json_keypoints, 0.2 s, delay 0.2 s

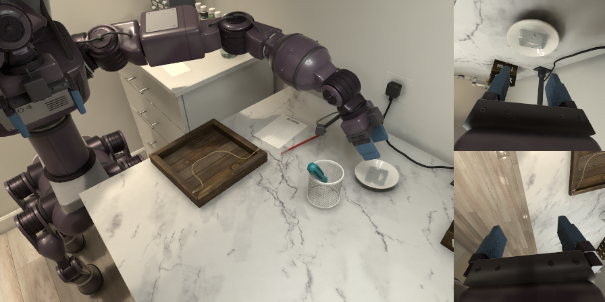R 582 13 360, 0 0 -100, 0 100 0, 94. L 877 630 113, 55 22 -81, -37 93 0, 66. Camera 1215 4 694, -65 39 -66, 58 81 -10
{"right": {"points": [582.2, 13.2, 479.9, 582.1, -43.7, 359.9, 582.1, 70.3, 359.9]}, "left": {"points": [811.6, 604.1, 210.0, 861.4, 670.2, 113.2, 893.1, 590.6, 113.1]}}

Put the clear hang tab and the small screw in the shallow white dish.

{"right": {"points": [582.1, 13.6, 479.8, 582.1, -43.4, 359.8, 582.2, 70.6, 359.8]}, "left": {"points": [783.0, 592.7, 273.5, 817.7, 652.6, 166.6, 849.6, 573.0, 166.7]}}
